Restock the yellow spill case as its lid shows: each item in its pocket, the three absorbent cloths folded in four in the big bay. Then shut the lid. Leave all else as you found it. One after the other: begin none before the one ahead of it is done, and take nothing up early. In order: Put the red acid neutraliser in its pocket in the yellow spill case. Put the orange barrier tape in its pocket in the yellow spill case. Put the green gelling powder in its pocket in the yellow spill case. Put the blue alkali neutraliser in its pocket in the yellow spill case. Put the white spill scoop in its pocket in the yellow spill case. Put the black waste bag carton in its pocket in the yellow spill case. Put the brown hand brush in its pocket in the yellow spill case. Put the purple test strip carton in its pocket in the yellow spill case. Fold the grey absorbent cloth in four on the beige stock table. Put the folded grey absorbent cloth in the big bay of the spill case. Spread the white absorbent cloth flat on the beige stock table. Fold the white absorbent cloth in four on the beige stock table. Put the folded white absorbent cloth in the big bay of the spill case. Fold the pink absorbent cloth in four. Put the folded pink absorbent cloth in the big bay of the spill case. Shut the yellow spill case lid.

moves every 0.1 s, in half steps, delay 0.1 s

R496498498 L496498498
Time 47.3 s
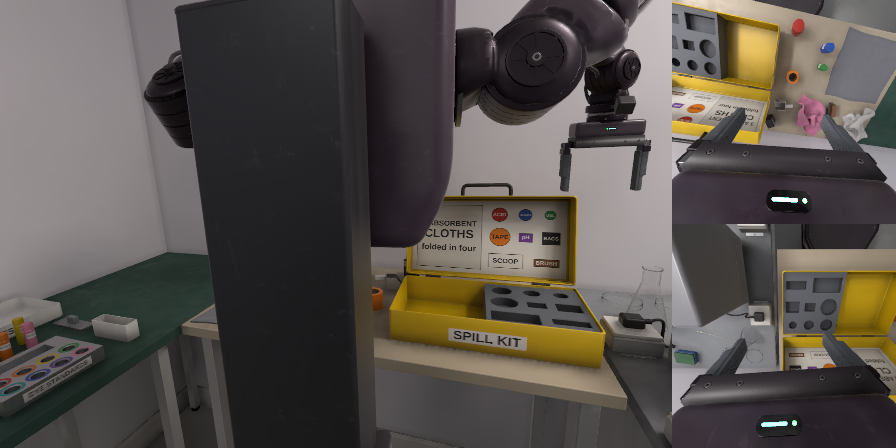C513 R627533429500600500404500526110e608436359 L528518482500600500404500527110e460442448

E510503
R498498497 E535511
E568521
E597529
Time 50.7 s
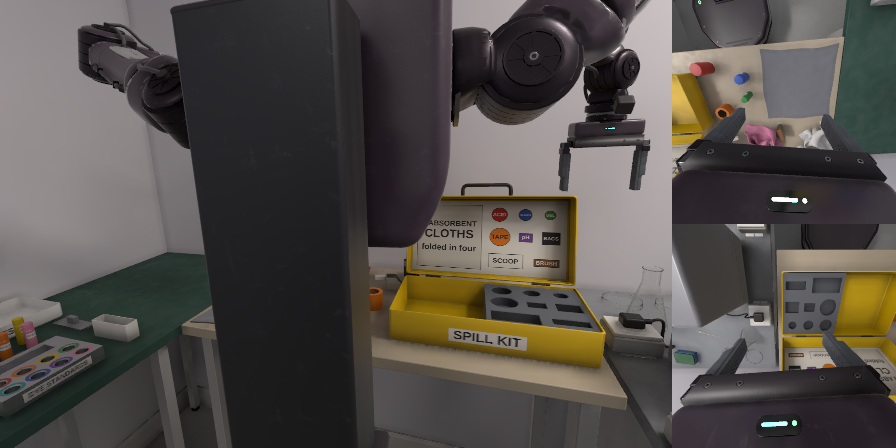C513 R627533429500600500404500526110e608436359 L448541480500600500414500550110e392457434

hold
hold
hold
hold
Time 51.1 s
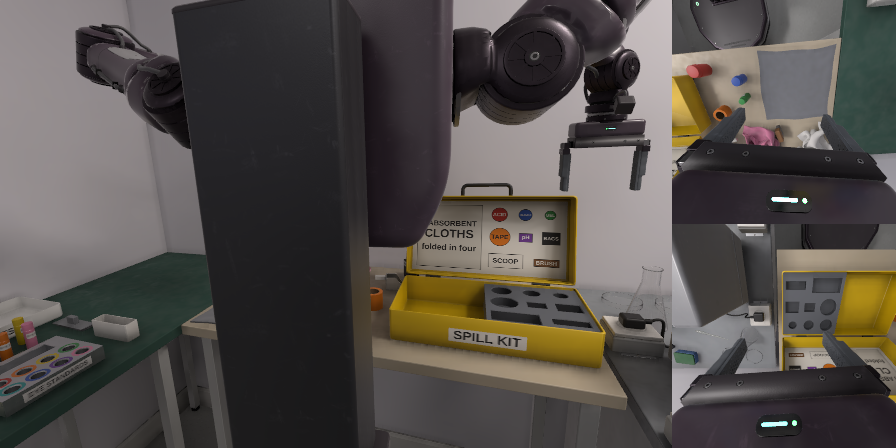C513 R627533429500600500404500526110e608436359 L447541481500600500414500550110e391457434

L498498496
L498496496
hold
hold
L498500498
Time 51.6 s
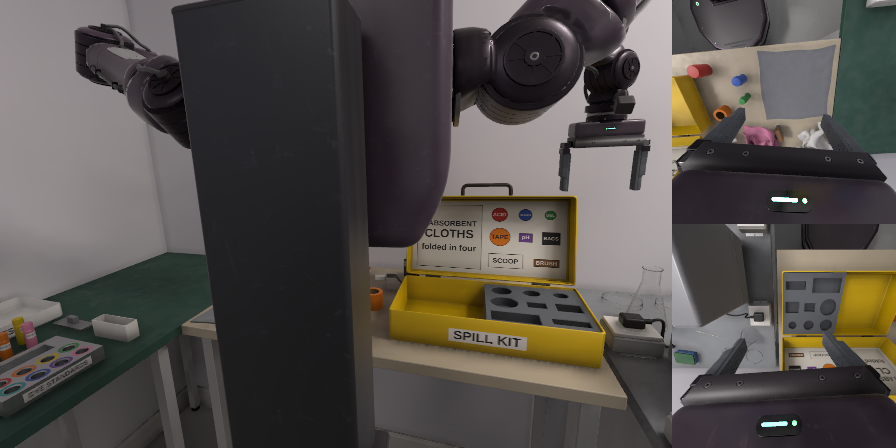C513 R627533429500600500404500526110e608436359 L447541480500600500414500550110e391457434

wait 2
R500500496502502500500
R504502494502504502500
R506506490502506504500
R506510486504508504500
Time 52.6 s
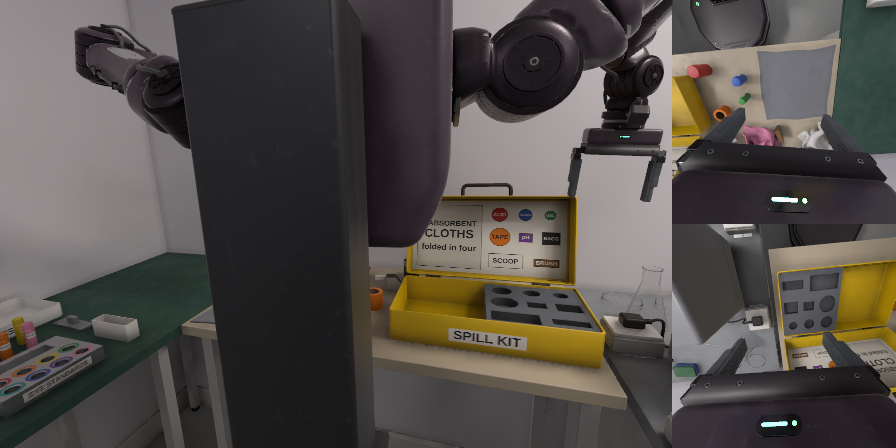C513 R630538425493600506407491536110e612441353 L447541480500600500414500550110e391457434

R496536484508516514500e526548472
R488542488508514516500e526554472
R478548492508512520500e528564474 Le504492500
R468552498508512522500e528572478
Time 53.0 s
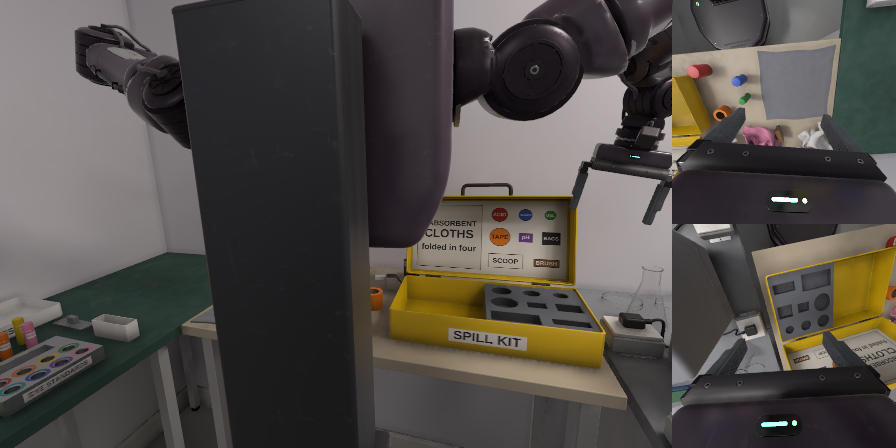C513 R628546423482597514413478545110e618451345 L447541480500600500414500550110e391457434

R456558505508510522500e526576484
R442560513508508522500e524584492
R426560523506504524500e524590502
R412556533506500526500e522596512
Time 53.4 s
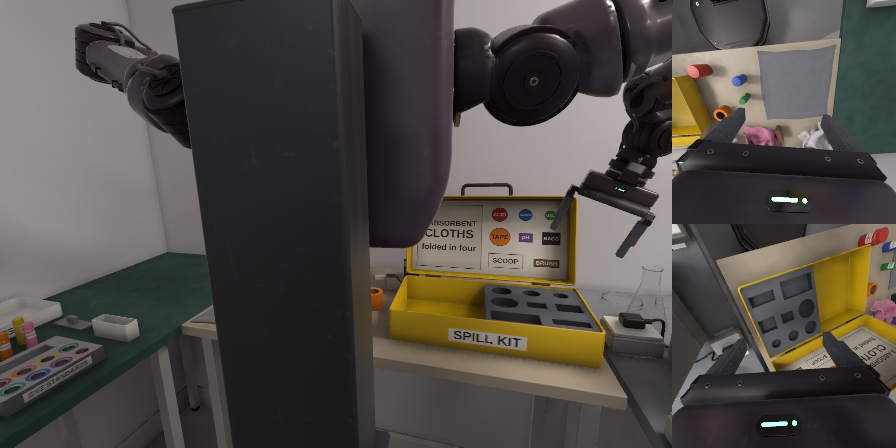C513 R618560425466592521422460549110e623468341 L447541480500600500414500550110e391456434

R399552541506498526500e518598524
R385544548506492524500e513596538
R373536550504488522500e507588550
R363528550504484522500e503584568
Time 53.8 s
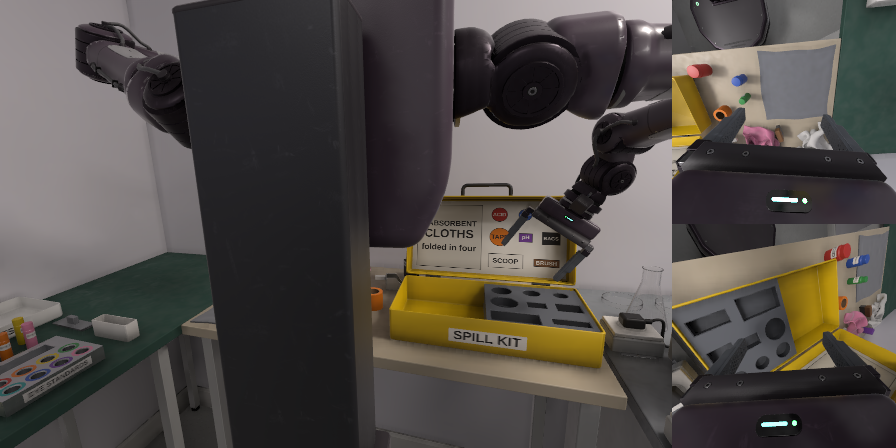C513 R594571435448582522430444544110e627489346 L447541480500600500414500550110e391456434

R355516550504478518500e497574580
R349508542504474514500e489568588
R346498536506472510500e483554596
R350494526504468506500e477538604
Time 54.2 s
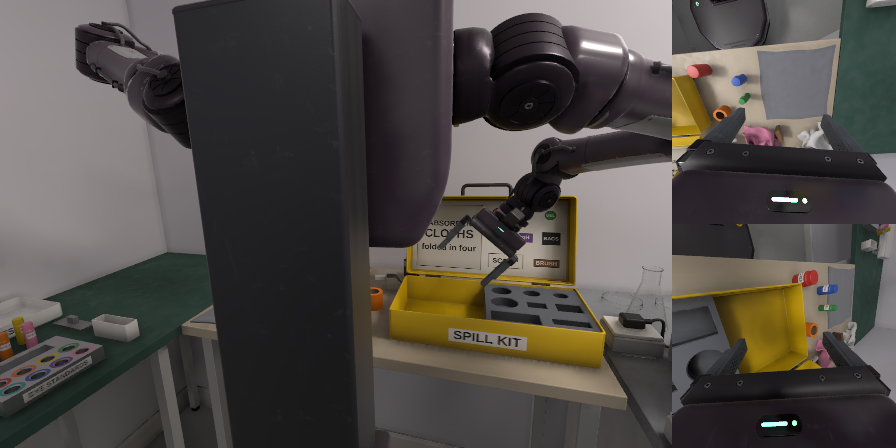C513 R561575446434574514431434530110e626505362 L447541480500600500414500550110e391456434

R356490516506466502500e472524610
R366488506506464498500e465512608
R376490496506464492500e459500607
R390492486508464488500e453486605
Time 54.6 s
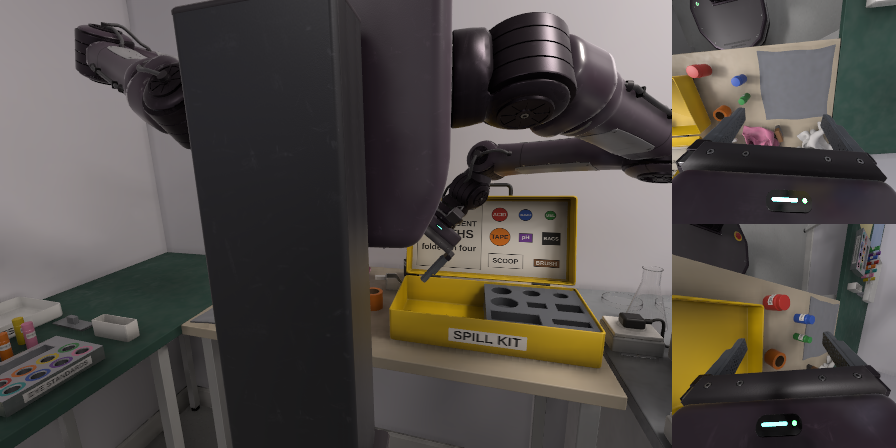C513 R530573449433574498426433508110e620511386 L447541480500600500414500550110e391457434

R406496479510464484500e449474599
R422502475512466480500e445466593
R438506473512466478500e443458585
R456510475512468476500e441454575
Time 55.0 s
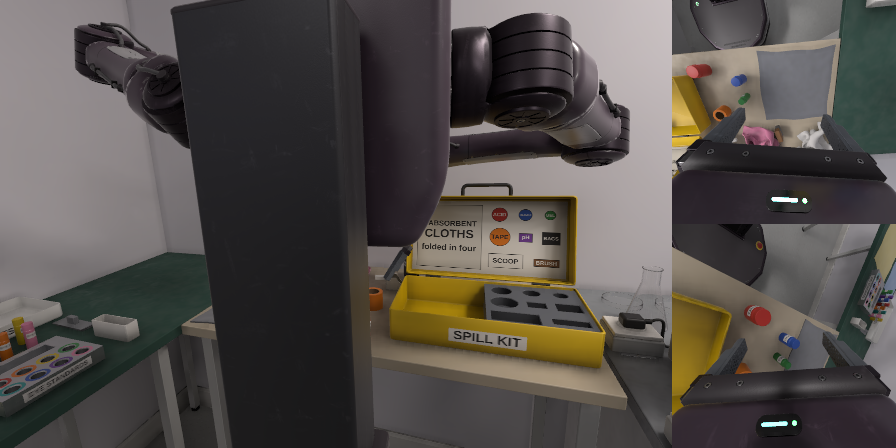C513 R509573444446583488419445482110e608506408 L447541480500600500414500550110e391456434

R472514478512472476500e441448565
R484516480514474474500e439448557
R494516484514474474500e441450547
R504516490514478476500e445452539
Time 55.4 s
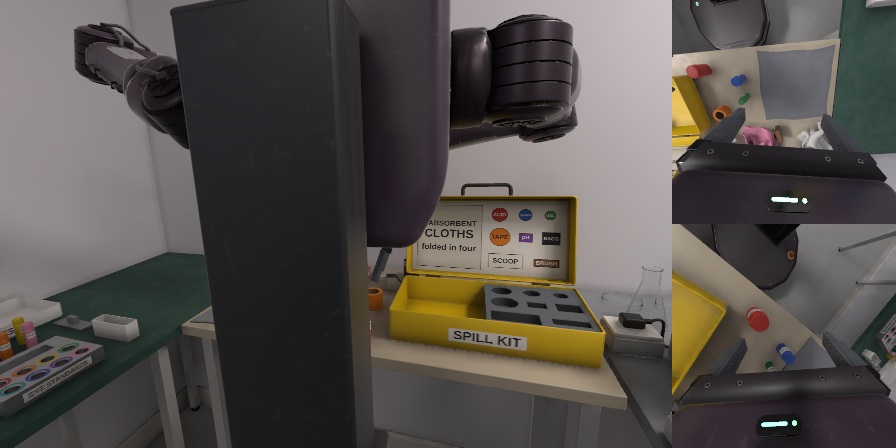C513 R503577440467593486416464458110e595495422 L447541480500600500414500550110e391456434

R512514496514480476500e448456531
R516512498514482476500e450458527
R518510500512486478500e454460521
R518510504510488482500e460468515
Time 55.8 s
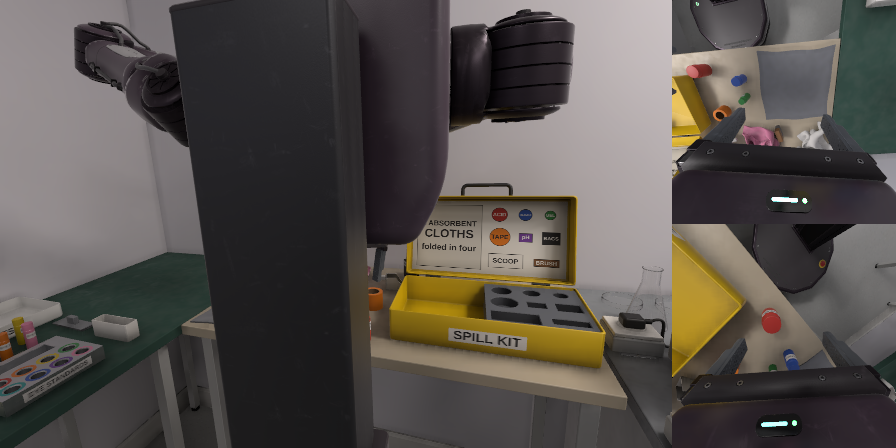C513 R506580440486599493419485444110e583485429 L447541480500600500414500550110e391456434

R518508504510490484500e466474510
R516502504508492488500e476478506
R514500502506494490500e482482504
R510502500504496494500e482492504 L502498496
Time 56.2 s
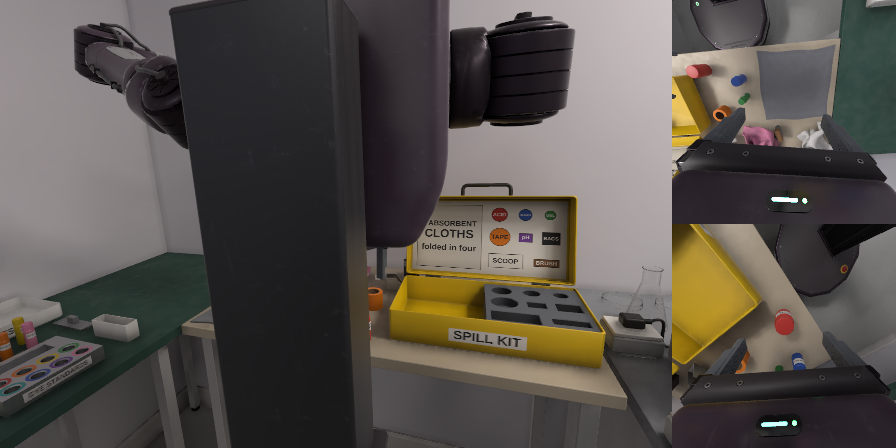C513 R509582441498600499422497437110e576478432 L447541480500600500414500550110e391456434

R504500500
hold
hold
hold
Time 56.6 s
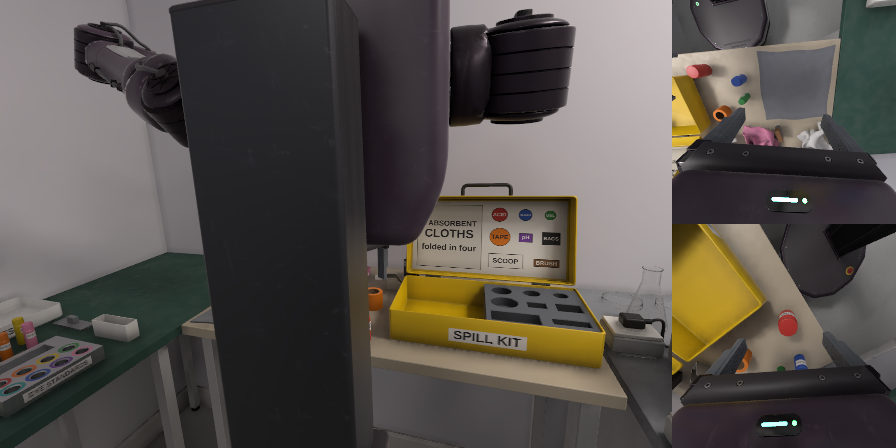C513 R510582441499600500423499436110e574477432 L447541480500600500414500550110e391456434

hold
R502498496
hold
R502498496
R502498496
R502498496
hold
R502500498500500498462
R498510498
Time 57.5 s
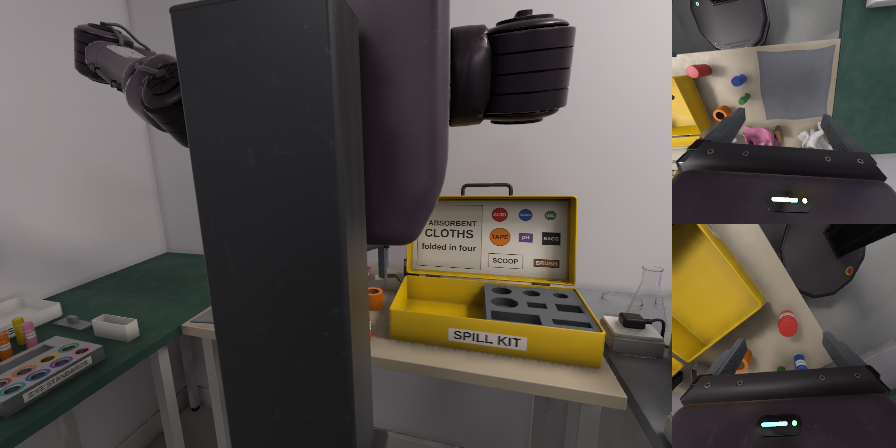C513 R510582441500600500423500436110e575477432 L447541480500600500414500550110e391456434

R496524498
R494538498
R492548496
R492552498502500500500
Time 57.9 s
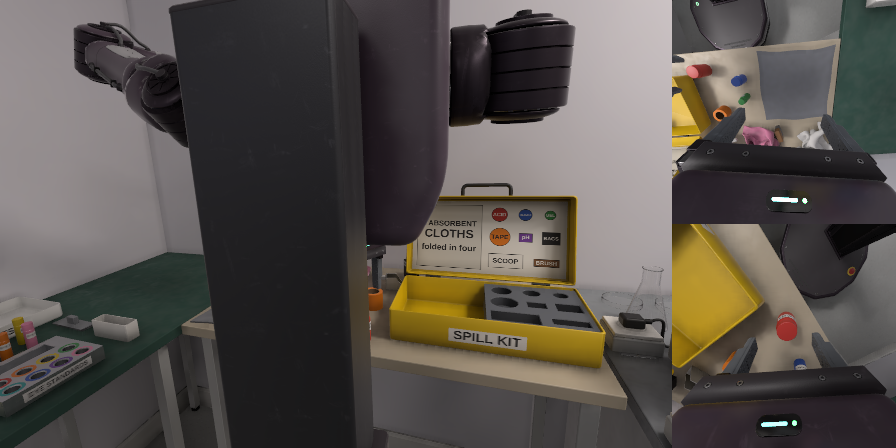C513 R509589441501600499423500436072e572481433 L447541480500600500414500550110e391456434

R496554498e480530506
R498552498
R500550498
R502542498
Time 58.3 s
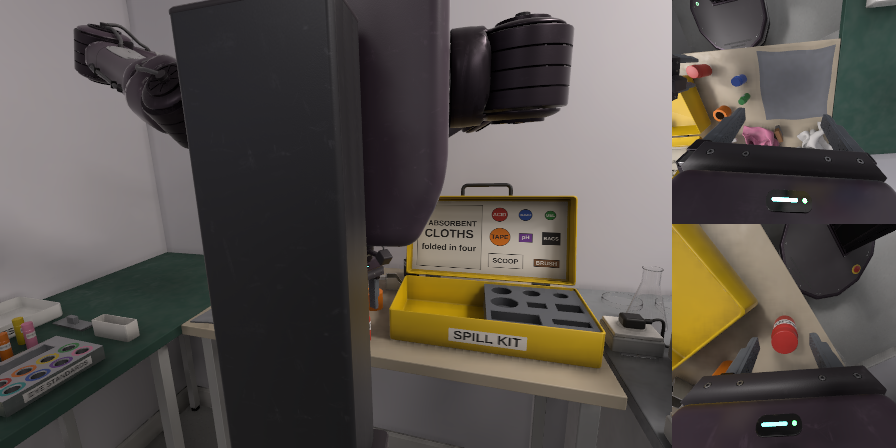C513 R508601441501600500423501436072e568488434 L447541480500600500414500550110e391456434

R504530498
R502516498
hold
hold
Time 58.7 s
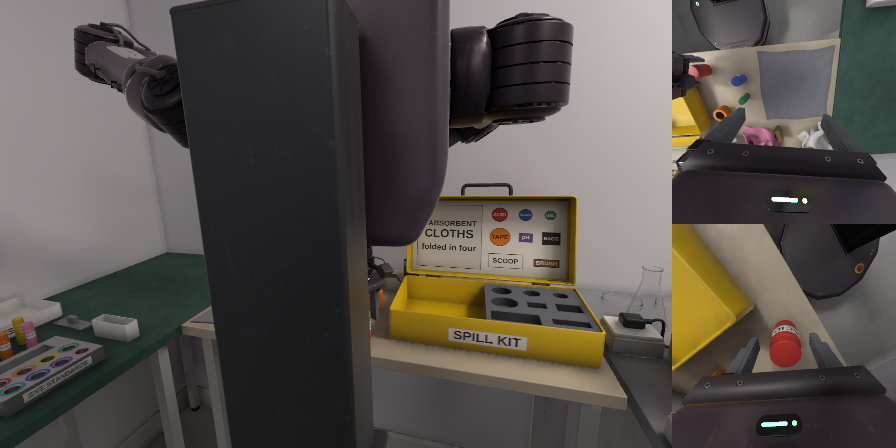C513 R508607441501600500423501436072e567493434 L447541480500600500414500550110e391456434

R500498496500500500492
hold
hold
R502498498500500500492
R502498498500500500492
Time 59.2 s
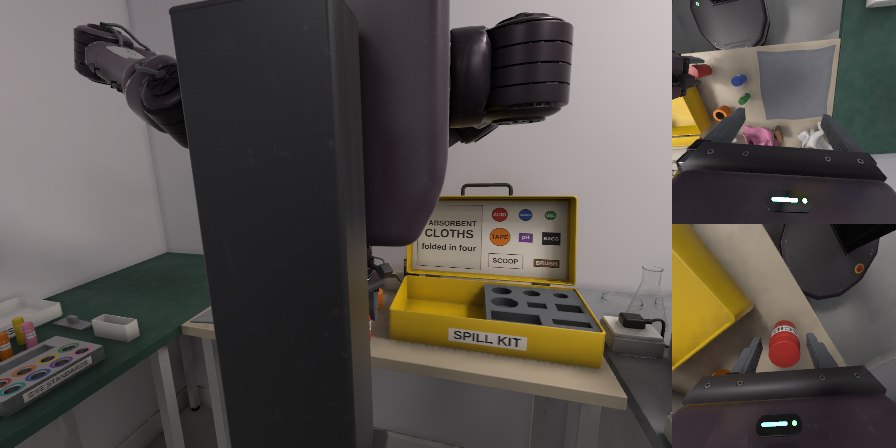C513 R508607441501600500423501436064e567493434 L447541480500600500414500550110e391456434

R502498498502500500492
R502500498502500500492
R502500498500500500492
R500498498500500500492
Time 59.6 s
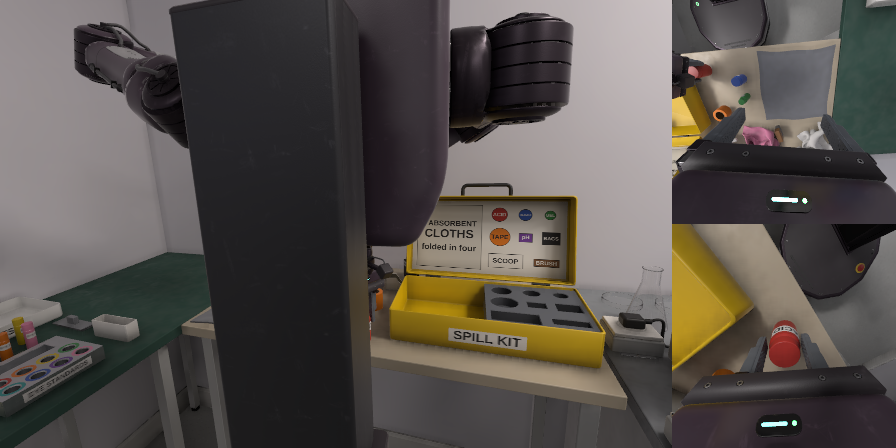C513 R508607441501600501423501436048e567493434 L447541480500600500414500550110e391456434

R500498498500500500492
hold
R502498496500500500492
hold
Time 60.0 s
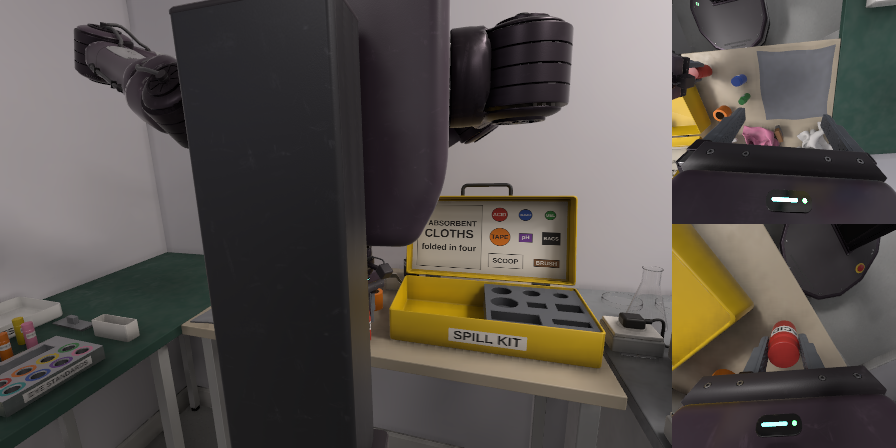C513 R508607441501600500423501436041e567493434 L447541480500600500414500550110e391456434

hold
R500472498
R500444500500500502500e512462500
R500420500e516446498 Le506498504
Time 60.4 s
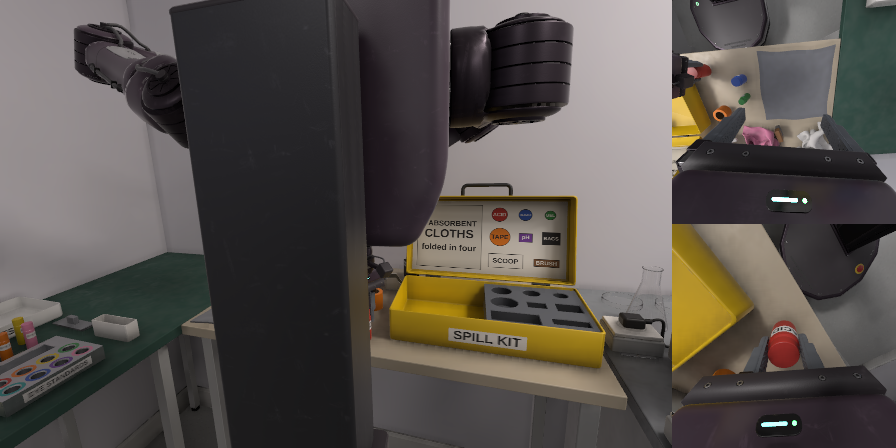C513 R508604441501600500423501436041e567492434 L447541480500600500414500550110e391456434

R504408498e524444494
R516410500500504500500e528446490
R532422506500508500500e542452483
R558452511500520502500e560470475
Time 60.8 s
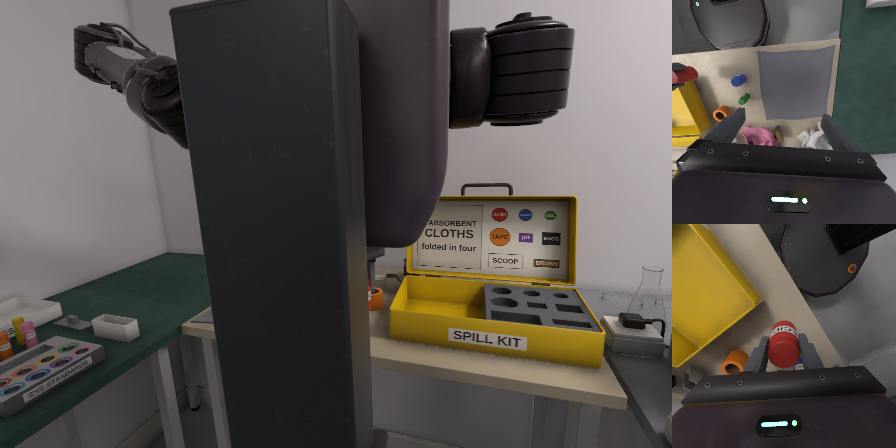C513 R509586441500600501422500437041e573479433 L446541480500600500414500550110e391456434

R584482513498530500500e574488469
R596496517498534500500e577494463
R598500517500534500500e573498459
R598500517500534500500e565498457
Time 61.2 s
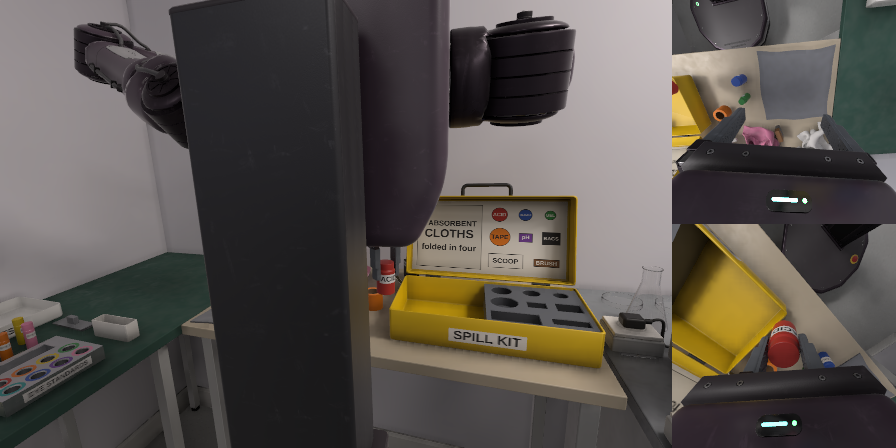C513 R526579445499600500411499454041e588475426 L447541480500600500414500550110e391456434

R598498517500534500500
R596498517500534500500
R598500517500534498500
R598500517500534498500
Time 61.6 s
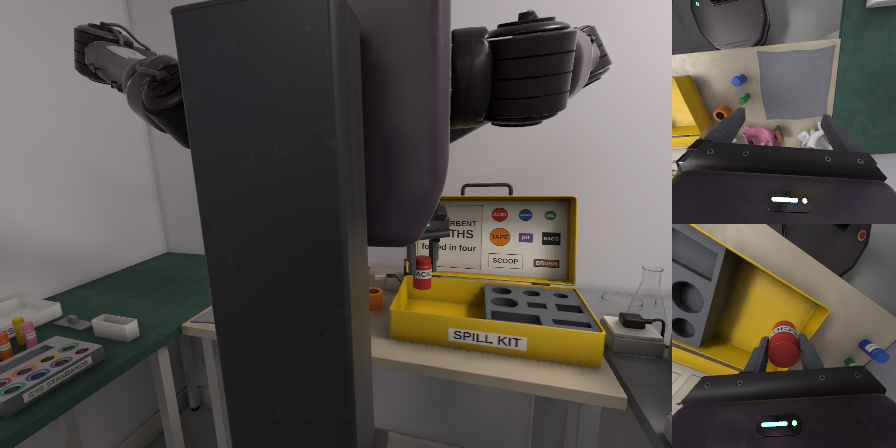C513 R547579450499600500402499479041e603475415 L447541480500600500414500550110e391456433

R598498517500534500500e539500455
R598498517500534500500e531498460
R596498517502534498500e526504466
R596500517500534498500e524506468
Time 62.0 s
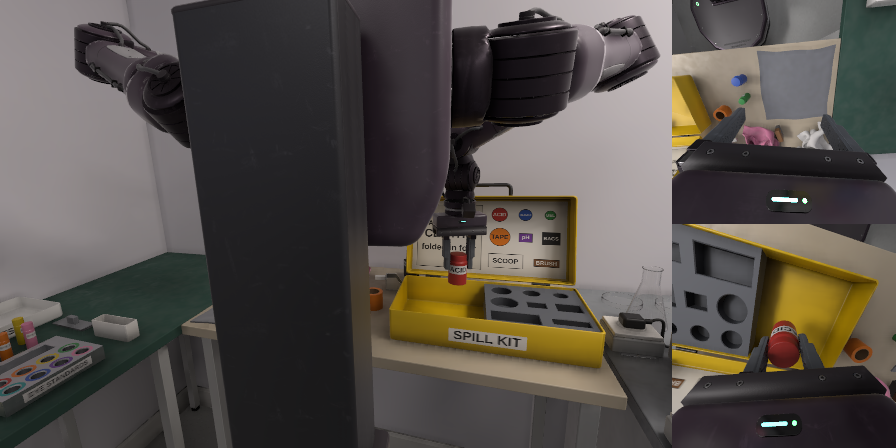C513 R569580454499600500400499506041e613475405 L447541480500600500414500550110e391456433

R594502517500532500500e518506474
R582512515500526500500e510510486
R564522511500520500500e506524496
R542532507e506532498
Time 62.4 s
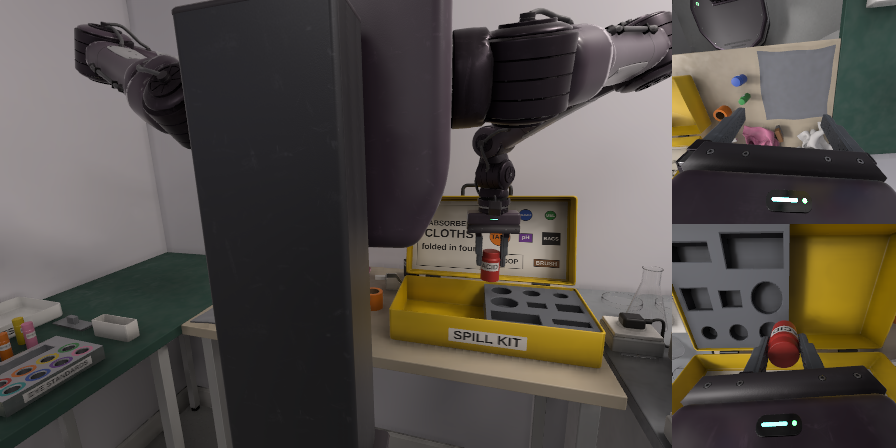C513 R590581458499600500404499529041e617477398 L447541480500600500414500550110e391456433

R522536504502504498500
R508522500
hold
hold
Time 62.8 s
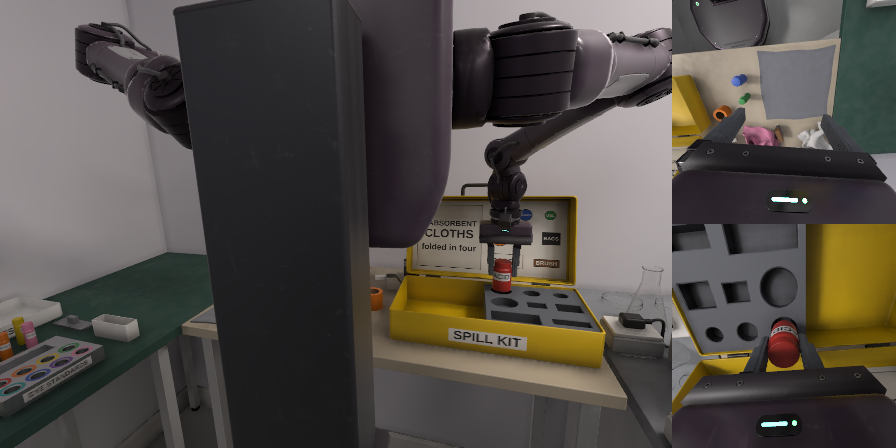C513 R596588460500600500406500534041e618482398 L447541480500600500414500550110e391456433

hold
hold
hold
R498498500
hold
